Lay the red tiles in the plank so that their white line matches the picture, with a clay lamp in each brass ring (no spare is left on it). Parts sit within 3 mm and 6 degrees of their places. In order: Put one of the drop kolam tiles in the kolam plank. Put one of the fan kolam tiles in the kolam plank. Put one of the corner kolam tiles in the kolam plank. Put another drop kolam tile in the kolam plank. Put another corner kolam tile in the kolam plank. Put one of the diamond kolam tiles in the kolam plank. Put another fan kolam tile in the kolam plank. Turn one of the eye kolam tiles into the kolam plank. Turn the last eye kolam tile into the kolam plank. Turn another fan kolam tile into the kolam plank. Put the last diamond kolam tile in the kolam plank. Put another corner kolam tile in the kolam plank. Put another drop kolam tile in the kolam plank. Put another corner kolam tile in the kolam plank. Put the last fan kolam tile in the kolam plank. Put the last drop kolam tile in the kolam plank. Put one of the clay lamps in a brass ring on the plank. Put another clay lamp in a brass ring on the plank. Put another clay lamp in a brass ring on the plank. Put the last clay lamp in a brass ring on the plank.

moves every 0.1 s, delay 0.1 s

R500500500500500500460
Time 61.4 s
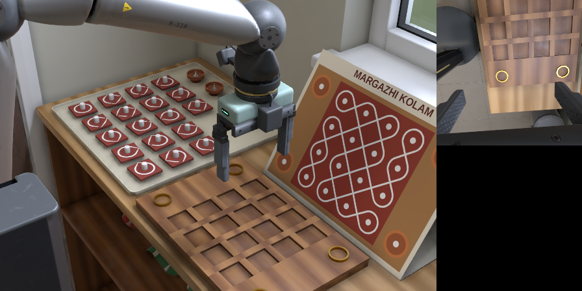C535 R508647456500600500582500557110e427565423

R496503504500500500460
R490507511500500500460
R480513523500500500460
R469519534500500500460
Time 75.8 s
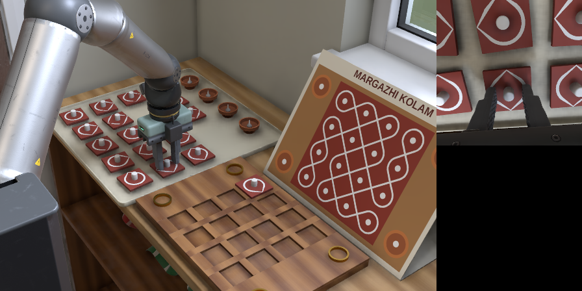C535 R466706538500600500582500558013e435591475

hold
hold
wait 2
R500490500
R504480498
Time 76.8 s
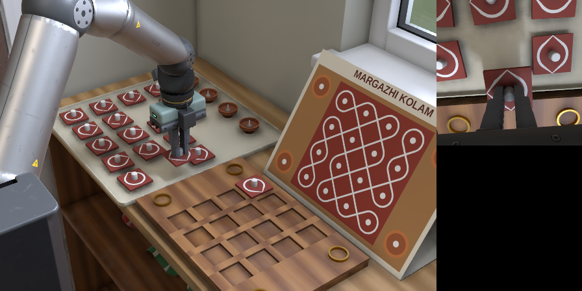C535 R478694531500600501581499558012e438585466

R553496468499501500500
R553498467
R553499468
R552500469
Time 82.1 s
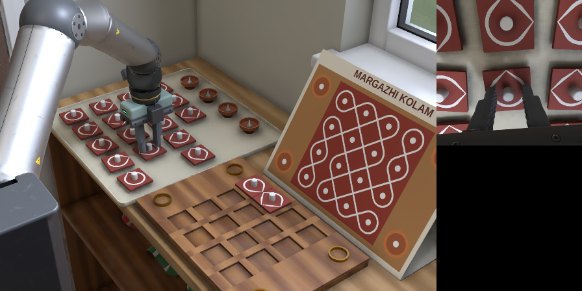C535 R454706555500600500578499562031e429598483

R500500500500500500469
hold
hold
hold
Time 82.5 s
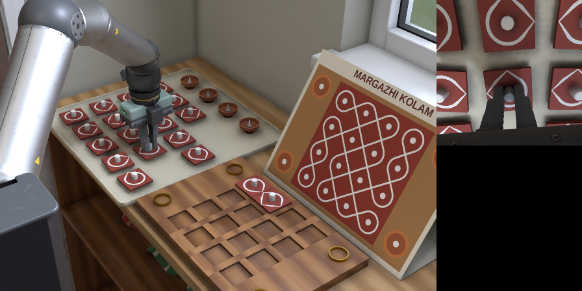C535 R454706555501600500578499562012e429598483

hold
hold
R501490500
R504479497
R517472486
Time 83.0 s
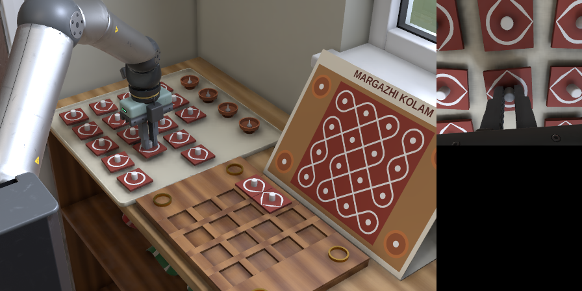C535 R455702555501600501578499562012e429596481

R532472473500501500500
R543479464
R548490460499501501500
R550497459499502500500
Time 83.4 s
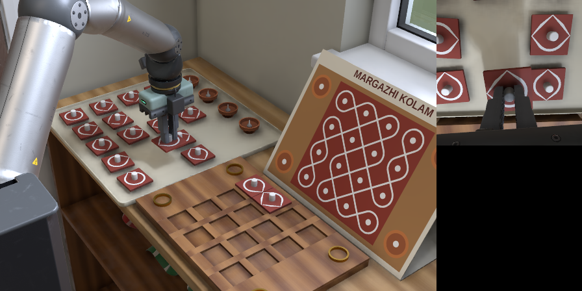C535 R472693540500600501579500561012e436588471

R551499458
R550499459500501500500
R550499458
R550499458500501500500
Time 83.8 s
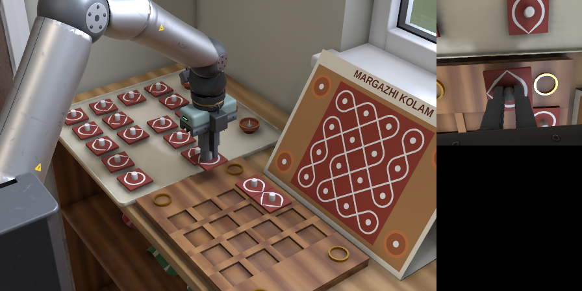C535 R495693522500600500580500560012e445586463

R550499458500502500500
R550500459
R550500459500502499500
R547502462
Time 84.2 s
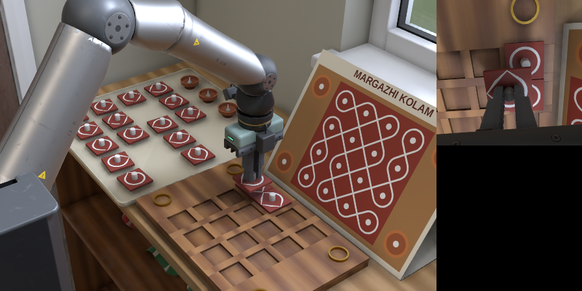C535 R517692503500600501582499558012e455587456

R540505467
R527509477
R515509488500501500500
R506506496
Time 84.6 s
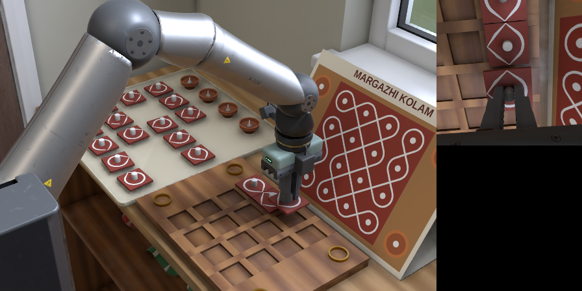C535 R530696492500600501582499557012e463590453

hold
hold
hold
hold
R500508500
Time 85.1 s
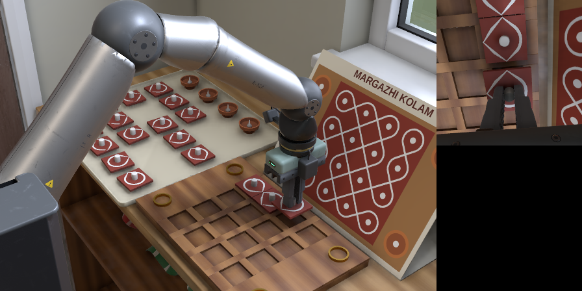C535 R530696492501600501583499556012e463590453

R500516500
R500516500
R500511500
R500507500
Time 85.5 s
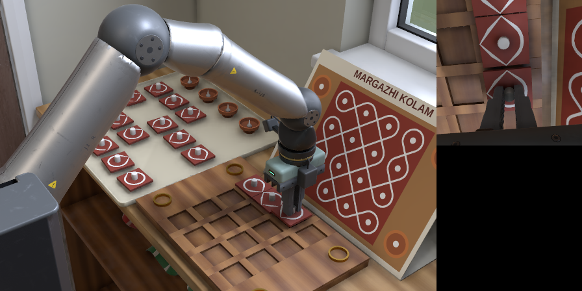C535 R530702492500600501582499557012e465593454

R500505500500500500519
R500503500
hold
hold
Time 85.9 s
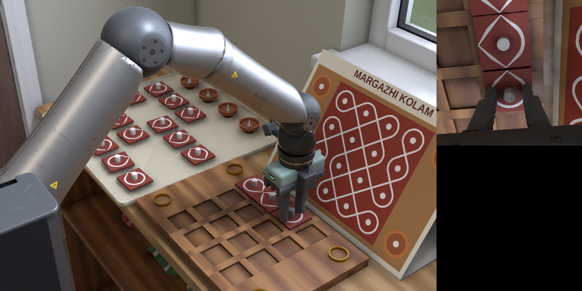C535 R530704492500600501582499557031e466593455

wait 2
R498490502
R495481506
R483478521
R471481537
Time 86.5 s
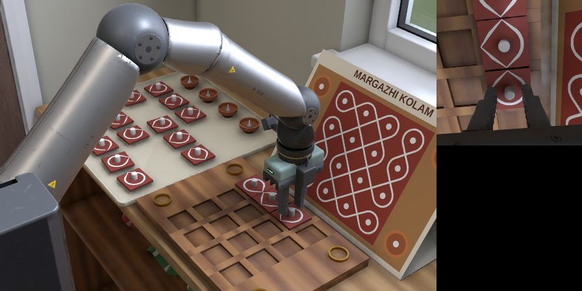C535 R528698494501600501583499556031e462590455

R464488547
R462495550500501500500
R460499551
R459500551
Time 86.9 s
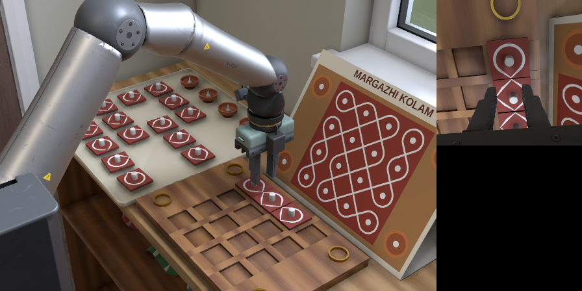C535 R512694515501600501583499556031e453590463

R460500551
R461501551500501500500
R461501551
R460501551500501501500
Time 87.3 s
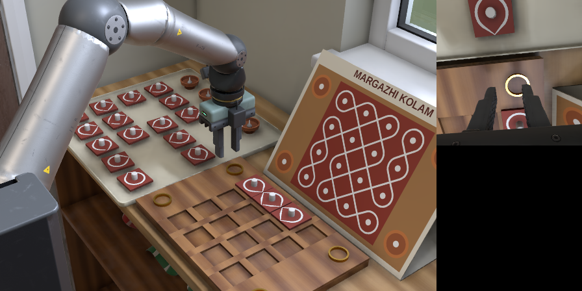C535 R495694538501600500583499555031e445596474

R460501551
R461501551
R460501551500501500500
R460501551
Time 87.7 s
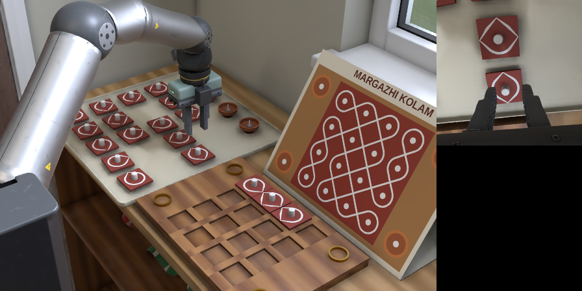C535 R477694561500600500584500554031e439606486

R463503547
R468505541
R478507529
R488508517501501500500
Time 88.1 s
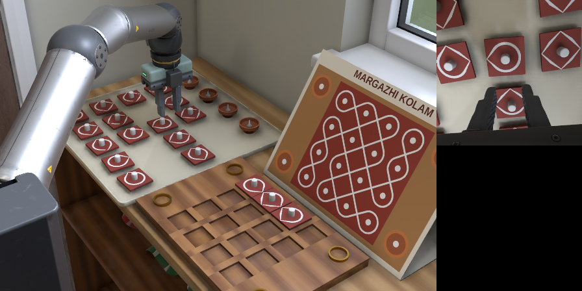C535 R462696580500600500584500554031e434622497

R495504507
R498501502
hold
hold
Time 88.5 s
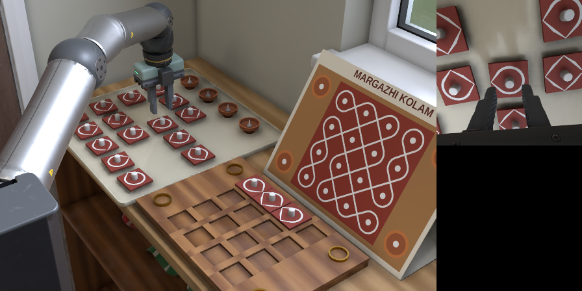C535 R460697583500600500585500553031e433624498

hold
R501510500
R501520500
R500522500
R500516500
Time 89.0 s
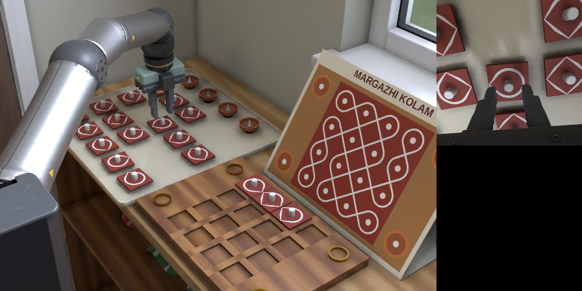C535 R460703583500600500585500553031e433626498

R500509500
hold
hold
R500499500500501500469
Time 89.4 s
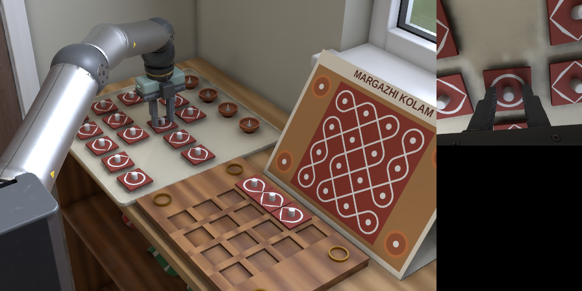C535 R460706583500600500585500553031e434627499

hold
hold
hold
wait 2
R500490499
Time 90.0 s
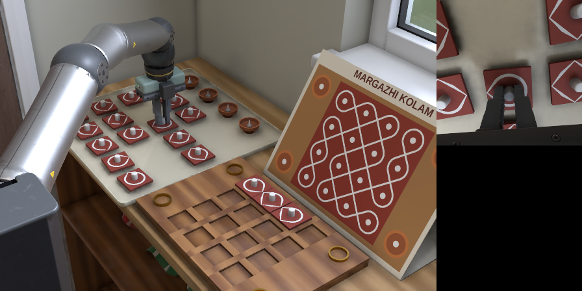C535 R460706583500600500585500552012e434627499

R503479496
R514472482500499500500
R526472466
R535478455
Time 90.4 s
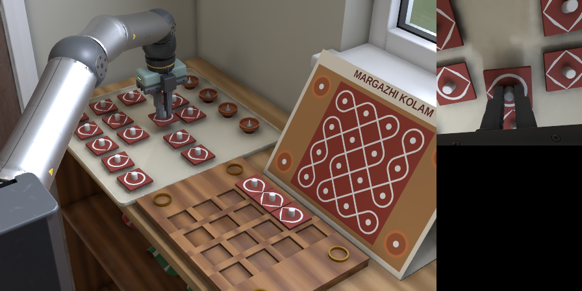C535 R464697578500600501585500553012e435615493

R539490450e511461472
R540497447499499500500
R540498447
R541499447
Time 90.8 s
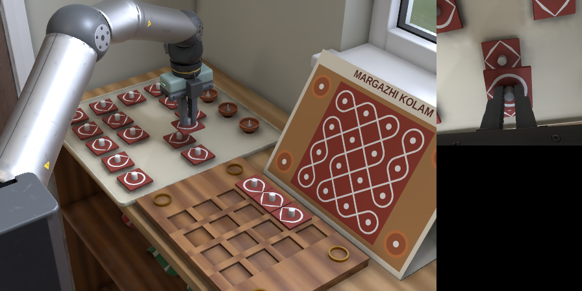C535 R481693555500600501584500554012e441599480

R541499447500499500500
R541498447
R540499448
R540499448499499500500
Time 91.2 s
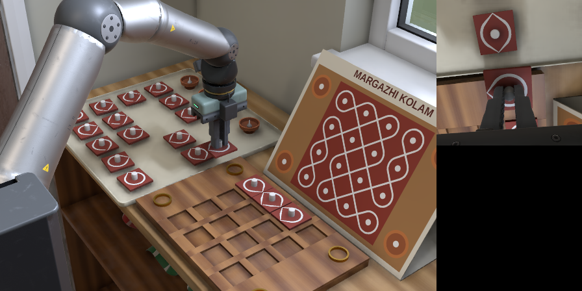C535 R499692532500600501584499555012e449592468

R541499448
R541499447
R540499447500499500500
R540499448
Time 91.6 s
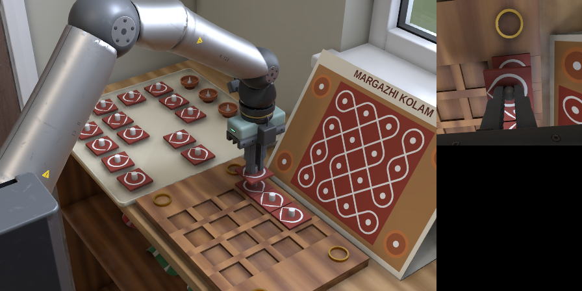C535 R517692508500600500583500556012e456589458

R540500448
R537502452
R533505458500499500500
R523508471
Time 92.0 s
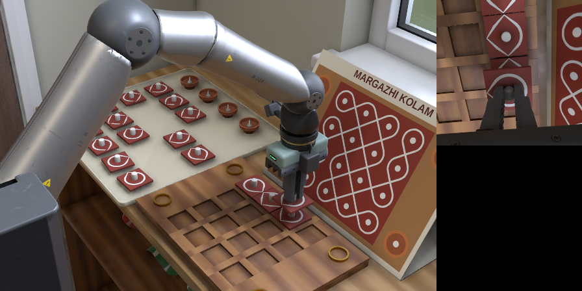C535 R534693486500600501583500556012e465590449

R512509484
R504506494
R501502498
hold
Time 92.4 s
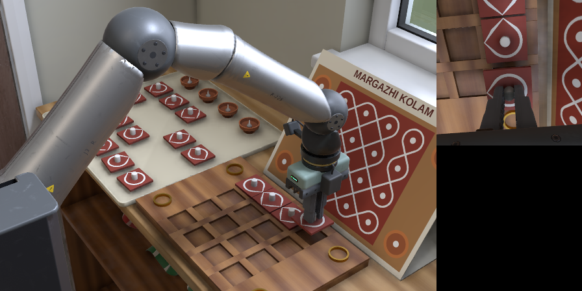C535 R539696480500600501582500557012e468591448

hold
R500508500
R500516500
R500517500
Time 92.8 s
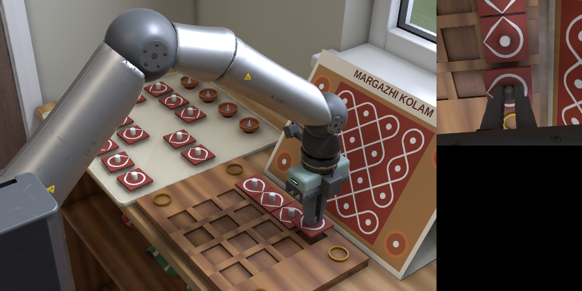C535 R539699480500600500582500557012e469592449

R500512500
R500508500
R500505500500499500519
hold
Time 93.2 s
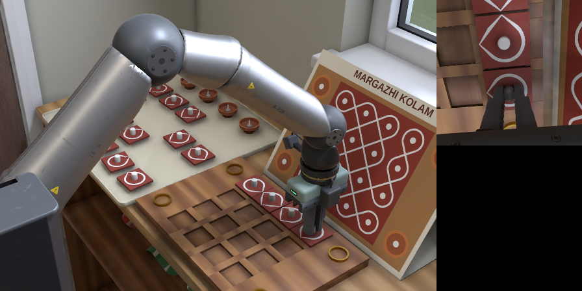C535 R539703480500600500582500557012e470594449

R500501500500500500500
hold
hold
hold
R499490502
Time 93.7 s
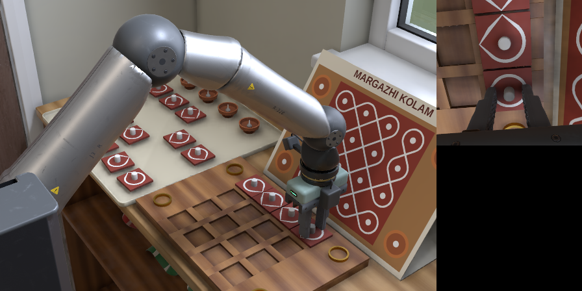C535 R539704480500600500582500557031e470594449

R496480508501501500500
R486477526503503500500
R475481544505504501500
R469488555506505501500
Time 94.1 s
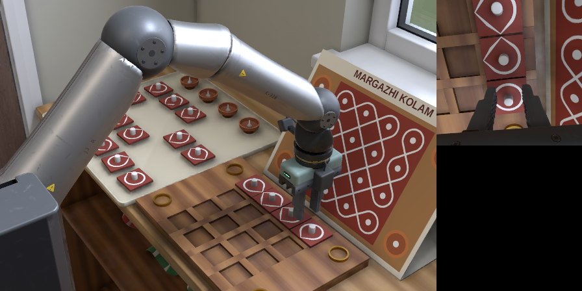C535 R533695491500600505584498554031e465590451

R468495558506506502500
R467499559506506502500
R466500560507506502500
R466500560507506502500
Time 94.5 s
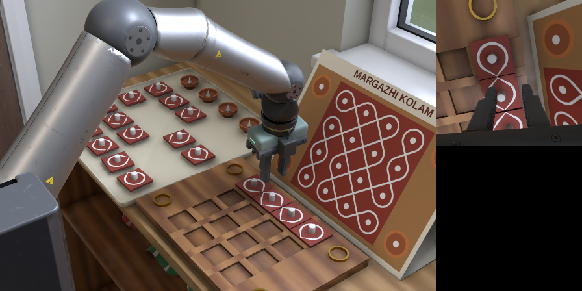C535 R518693517498599515589495546031e459590458

R467500559507506502500
R467500559507506502500
R467500560507506502500
R467501560507506503500
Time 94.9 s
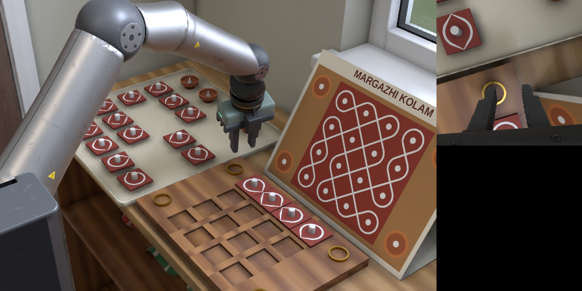C535 R504693543497597525593494537031e454595468

R467500559507506503500
R467500559507506502500
R466500560507505502500
R467500560507505503500
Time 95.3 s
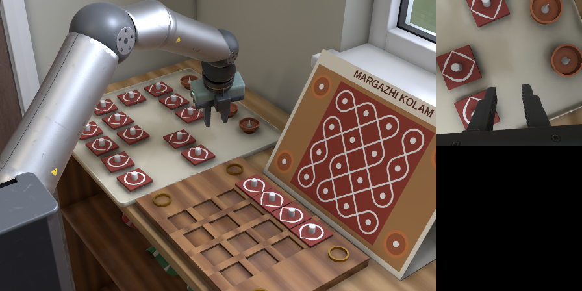C535 R489693570495594534596495528031e448602479

R467500560507506504500
R467500559507506503500
R468501558507505503500
R470502555506505503500
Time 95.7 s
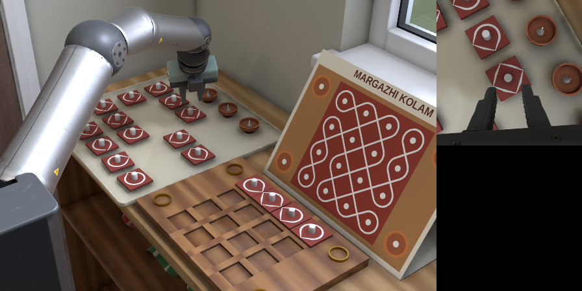C535 R474694596494590544598497519031e443616491

R474505549506505503500
R482506534505503502500
R491507519
R497504508
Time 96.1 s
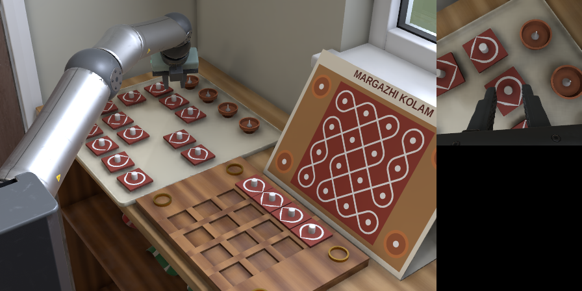C535 R466696612493587549599500514031e439632499

hold
hold
hold
R501511499
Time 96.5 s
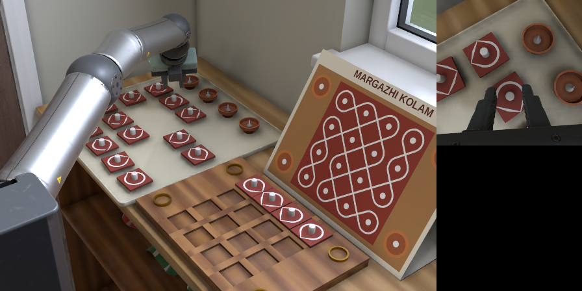C535 R465696612493587549599499514031e439633499

R501520499
R501521499500501501500
R500515500
R500508500
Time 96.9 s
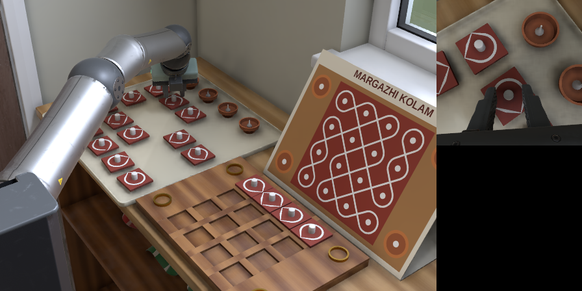C535 R466704612493587550599500513031e440635499

R500503500
hold
R500500500500500500469
hold
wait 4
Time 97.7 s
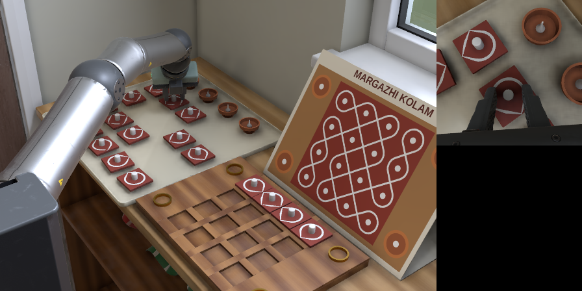C535 R466705612493587550599500513031e440636499

hold
hold
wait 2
R501490499
R502480496
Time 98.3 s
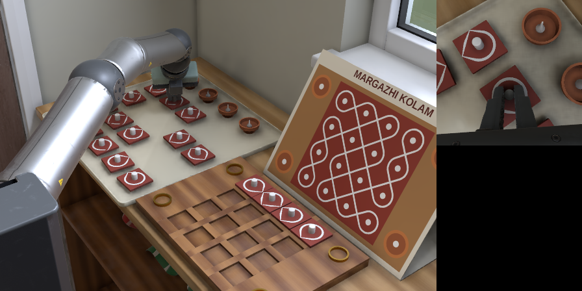C535 R466705612493587549599500513012e440635499

R507472480
R513472463e500441476
R518477449500501500500e504438468
R519490443
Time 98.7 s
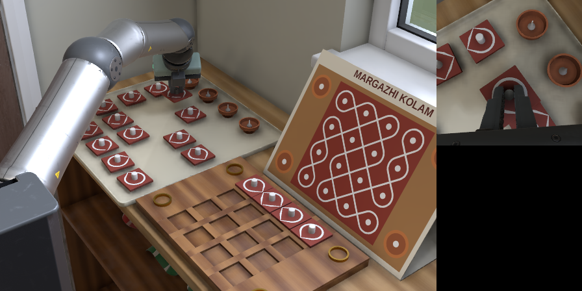C535 R470693601494586550599500513012e441612489

R520497440
R520498440499501500500
R521499441
R521500440
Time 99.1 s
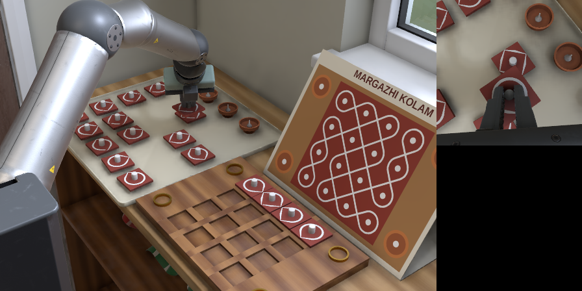C535 R478691574495586550599500511012e447595473

R521500440500501501500
R520500441
R521499441499501500500
R521499441
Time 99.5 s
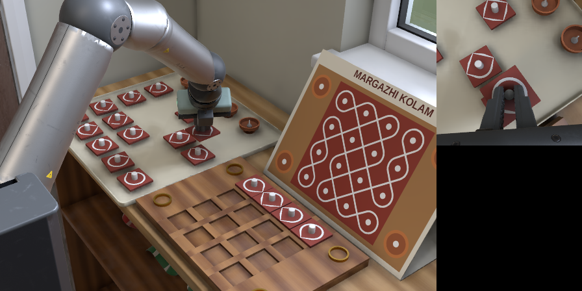C535 R487691548495586550599500510012e452585455

R521500441
R521501441500501501500
R519503446
R517505452500501500500
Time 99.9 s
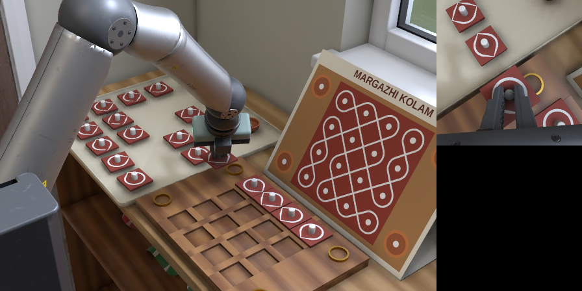C535 R496691522496586550600500509012e456579440

R511508467
R506509482
R503506494
R501502498
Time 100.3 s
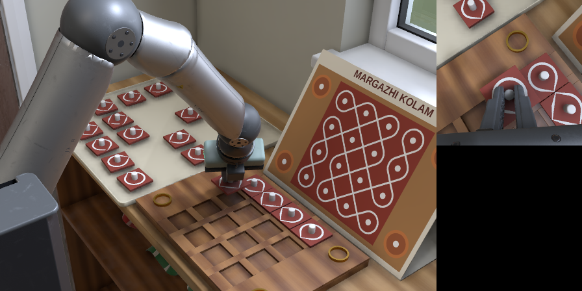C535 R501695509496586550600500508012e458579435

hold
hold
R500508500
R499516500
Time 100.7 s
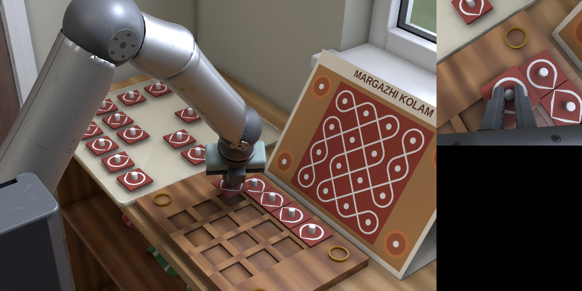C535 R501695509496586550600500508012e459580435

R499516500
R500512499
R500508499
R500505500500500500519
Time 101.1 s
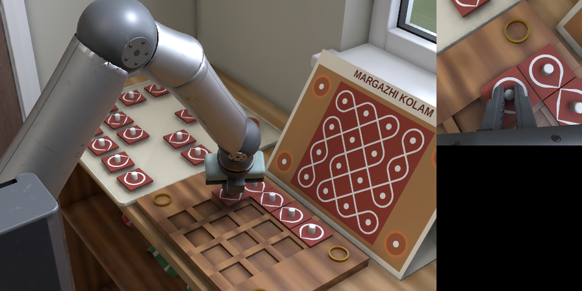C535 R500702509496586550600500508012e463582436

hold
hold
hold
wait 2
R499490503
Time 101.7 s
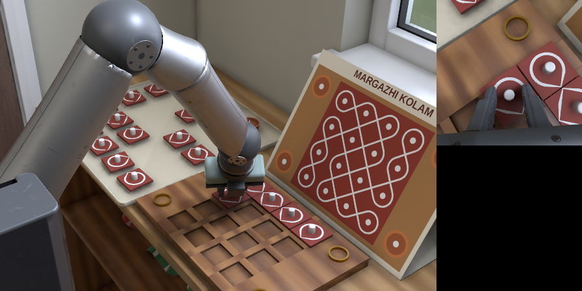C535 R500702509496586550600500508031e464583436

R498481510499500499500
R492480529497500499500
R486484550496500500500
R483491562495500500500
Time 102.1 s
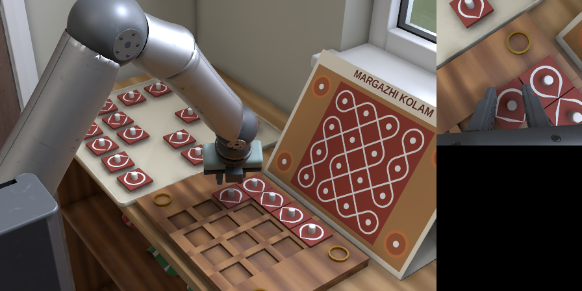C535 R498695518496588548600500508031e456581444

R482497564495500499500
R482500565495499499500
R482500565495499499500
R482500566495500499500
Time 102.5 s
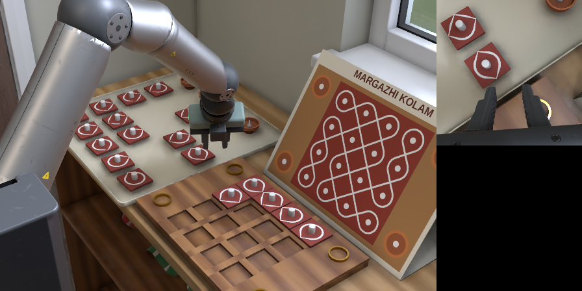C535 R490694547496591540600500509031e449589465

R481501566495500499500
R482501565495500499500
R483501564495500500500
R484503558496499500500
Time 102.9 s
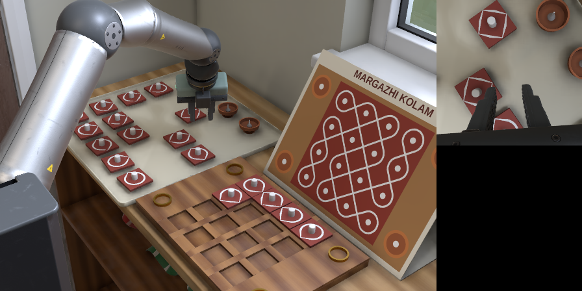C535 R482694576497595532600500510031e443608486

R487505549497499499500
R492505533498500499500
R495506519
R498503509
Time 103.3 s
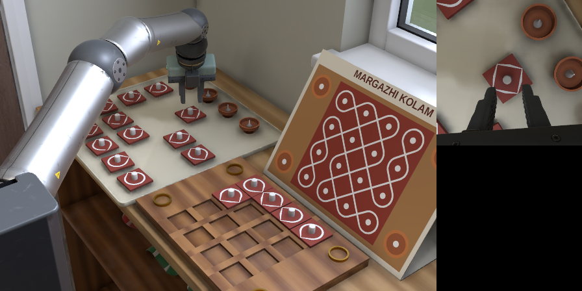C535 R477697594497596527599500510031e442628496

hold
R501500501
hold
R500501500
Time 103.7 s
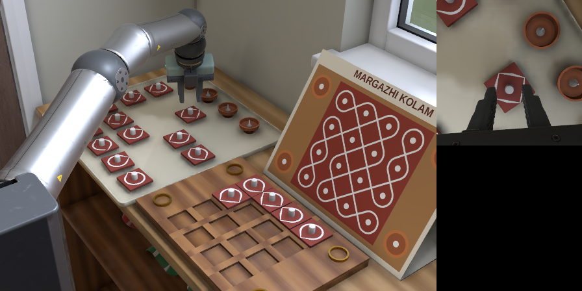C535 R477697595497596527599500510031e443630497

R500509500
R500517500
R500520500
R500516500
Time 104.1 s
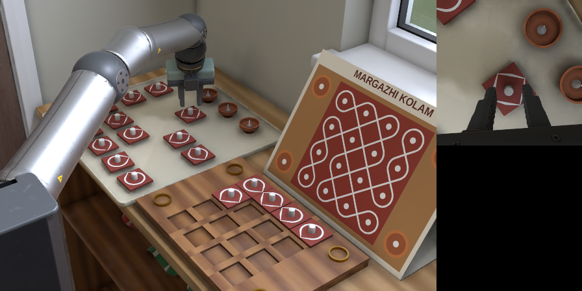C535 R477702595497596528599500510031e443631497

R500510500
hold
hold
R500499500500500500469
